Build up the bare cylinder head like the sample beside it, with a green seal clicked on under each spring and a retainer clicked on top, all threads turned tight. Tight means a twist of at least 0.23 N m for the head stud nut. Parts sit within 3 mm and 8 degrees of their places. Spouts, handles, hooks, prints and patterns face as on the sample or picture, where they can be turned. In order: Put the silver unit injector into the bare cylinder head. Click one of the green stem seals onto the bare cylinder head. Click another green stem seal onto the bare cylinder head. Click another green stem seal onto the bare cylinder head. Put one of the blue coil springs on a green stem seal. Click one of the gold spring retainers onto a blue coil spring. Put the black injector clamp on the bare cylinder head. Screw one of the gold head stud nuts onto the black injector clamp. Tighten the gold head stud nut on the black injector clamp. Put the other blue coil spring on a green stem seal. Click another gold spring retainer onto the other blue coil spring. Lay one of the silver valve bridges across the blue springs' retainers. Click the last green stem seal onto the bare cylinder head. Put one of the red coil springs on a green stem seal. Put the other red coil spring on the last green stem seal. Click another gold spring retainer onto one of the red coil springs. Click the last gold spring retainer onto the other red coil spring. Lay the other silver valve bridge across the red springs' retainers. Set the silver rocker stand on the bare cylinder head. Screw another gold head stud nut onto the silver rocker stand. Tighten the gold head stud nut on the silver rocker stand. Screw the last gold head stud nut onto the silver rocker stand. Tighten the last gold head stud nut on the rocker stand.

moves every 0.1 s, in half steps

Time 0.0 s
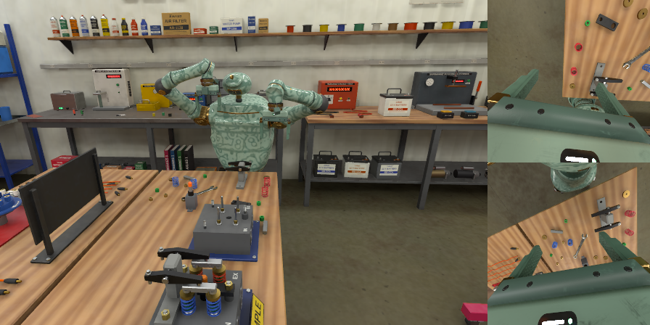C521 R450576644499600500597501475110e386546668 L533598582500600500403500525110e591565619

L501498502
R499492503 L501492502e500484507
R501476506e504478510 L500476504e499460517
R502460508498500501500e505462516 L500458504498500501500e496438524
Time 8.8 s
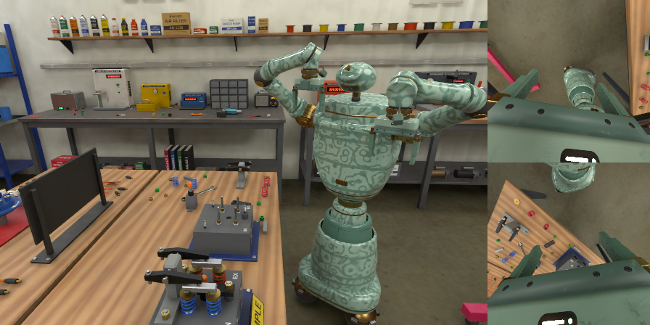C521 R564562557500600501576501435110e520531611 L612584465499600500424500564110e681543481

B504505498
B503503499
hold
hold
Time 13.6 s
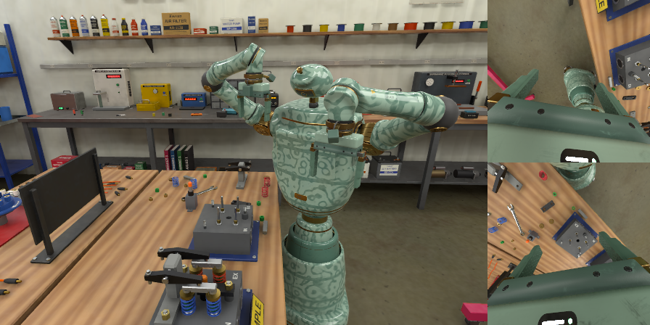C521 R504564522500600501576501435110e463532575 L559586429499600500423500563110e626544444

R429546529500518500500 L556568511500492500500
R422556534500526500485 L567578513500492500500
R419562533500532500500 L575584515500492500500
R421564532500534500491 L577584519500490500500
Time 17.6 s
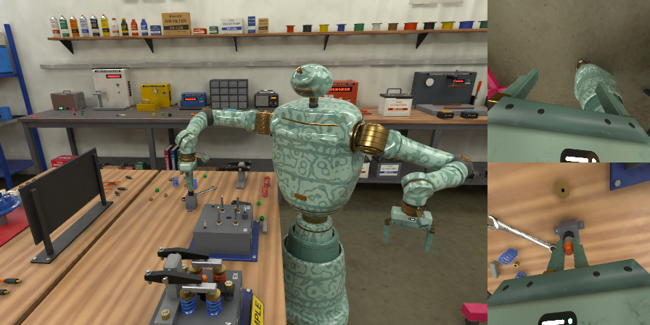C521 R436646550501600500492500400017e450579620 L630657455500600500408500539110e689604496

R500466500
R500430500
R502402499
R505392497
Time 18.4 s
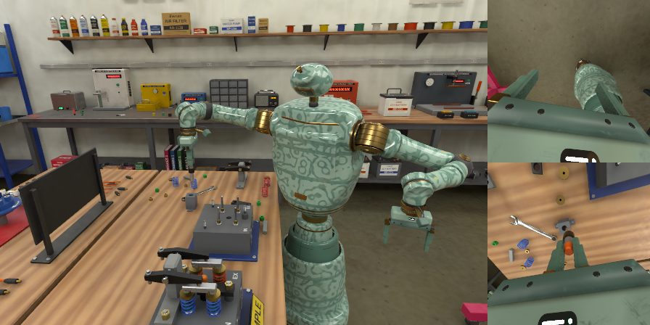C521 R441615543500600500492500400017e449569614 L630657455500600500408500539110e689603496

R558452422
R559458417
R563468415497500499500
R566476413
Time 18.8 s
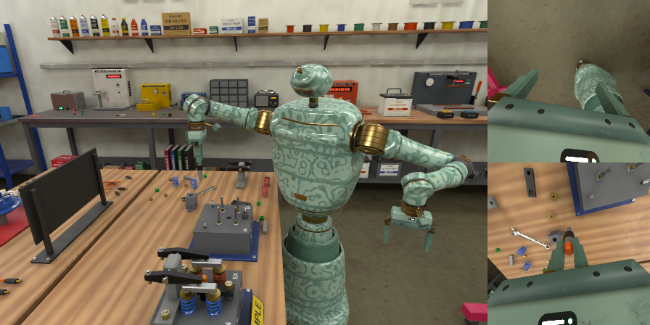C521 R451607528500600500491500400017e447562597 L630657455501600500408500539110e689604496

R565482411
R565486411
R565490411
R565496411
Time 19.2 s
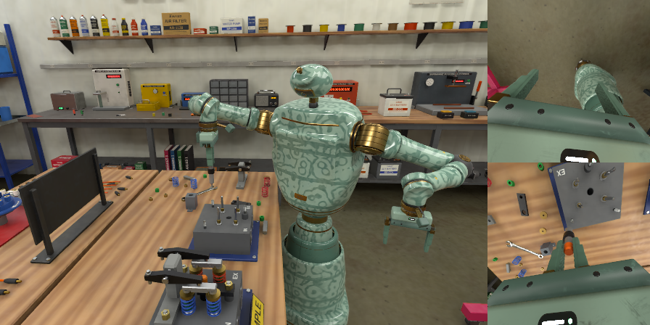C521 R466603507500600500491500400017e449558577 L630657455501600500408500539110e689604496

R565500411499500498500
R563508412
R552528428
R538546447
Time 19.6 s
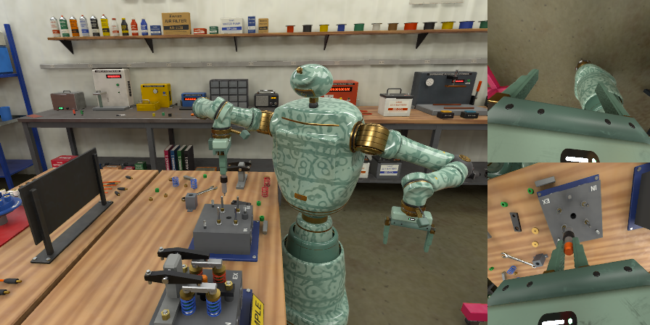C521 R479606489500600500491500400017e455558558 L630658455500600500408500539110e689604496

R518554472
R505550492
R498534501
R498520501
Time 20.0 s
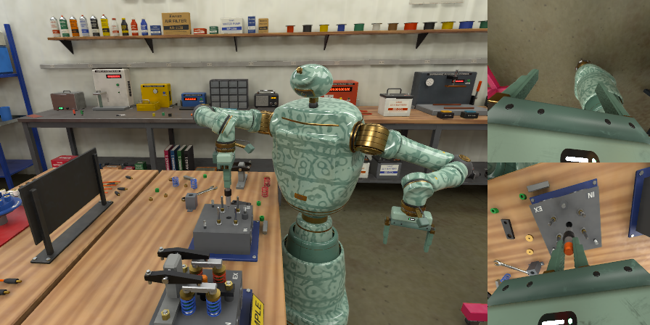C521 R482616486500600499492499400017e455564554 L630657455500600500408500539110e689604496

R500510500
hold
R501500502
hold
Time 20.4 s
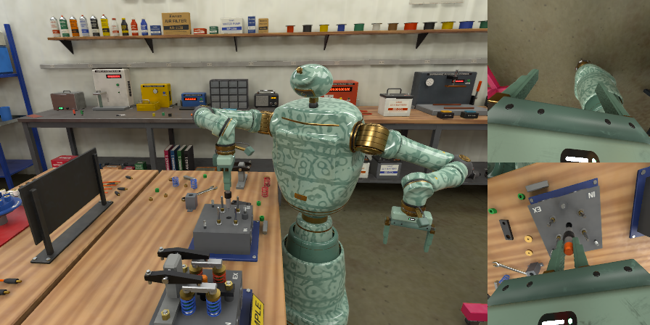C521 R482618486500600499491499400017e455565554 L630657455500600500408500539110e689604496

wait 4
R499496503
hold
hold
hold
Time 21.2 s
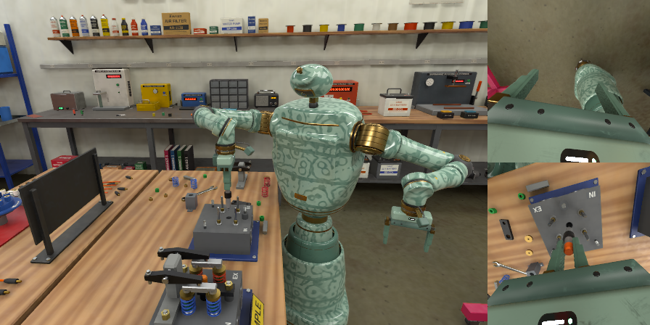C521 R482617486500600499491499400017e454565554 L630657455500600500408500539110e689604496

R502510499
R501522497501500502500
R501526497503500501500
R502522499503500501500
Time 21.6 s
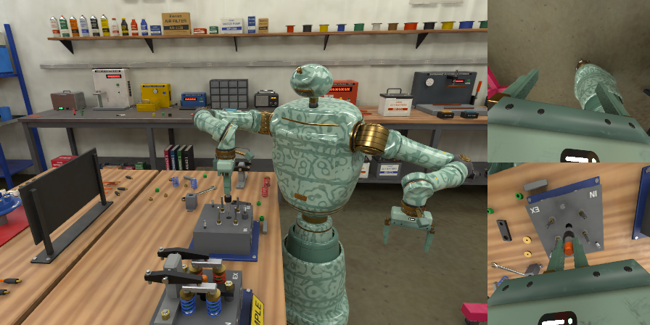C521 R481621486500600500492500400017e455567553 L630658455500600500408500539110e689604496

R501514502
R501506502
R500508500
R500514500
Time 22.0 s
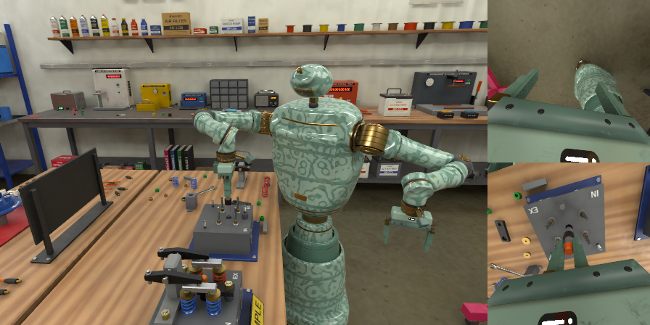C521 R482625485500600501492501400017e455569553 L630657455500600500408500539110e689604496

R500518500
R501520502
R501524502
R500528500
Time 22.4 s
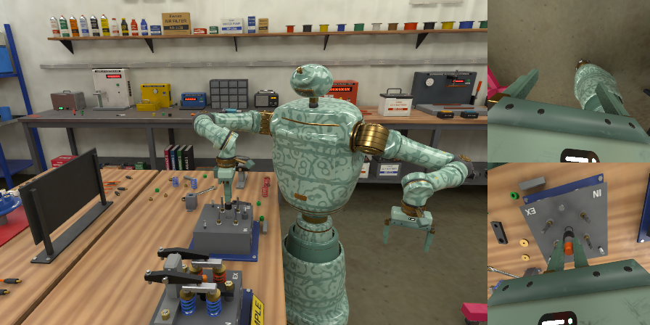C521 R482629486500600500492500400017e454571553 L630657455500600500408500539110e689604496

R498534501
R498544501
R498548501
R498544501
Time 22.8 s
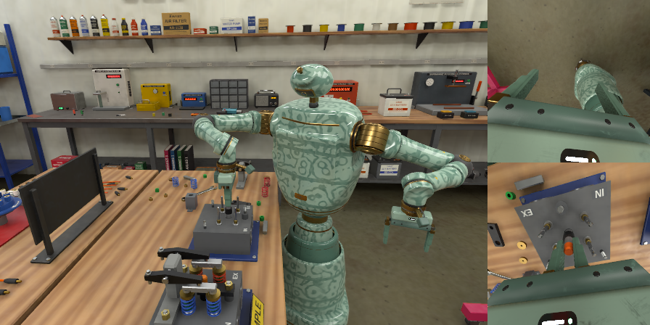C521 R482634485500600500492500400017e454574553 L630658455500600500408500539110e689604496

R498540501
R498534501
R498532501
R498528501
